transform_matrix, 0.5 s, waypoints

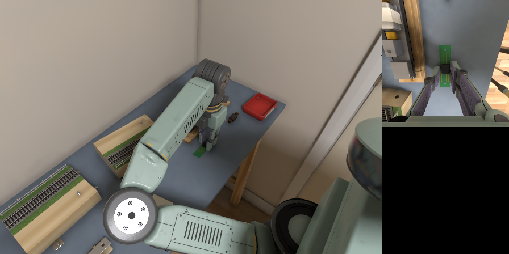R 559 -154 28, 0 0 -100, -100 0 0, 22. Base. Camera 298 276 636, 41 -54 -74, -79 -61 1
matrix: -0.004 -1.000 -0.003 0.559 -1.000 0.004 0.004 -0.154 -0.004 0.003 -1.000 0.028; gripper: 0.022
base: 0.000 0.000 0.000

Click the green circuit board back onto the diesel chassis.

matrix: 0.000 -1.000 -0.003 0.559 -1.000 0.000 0.004 -0.154 -0.004 0.003 -1.000 0.020
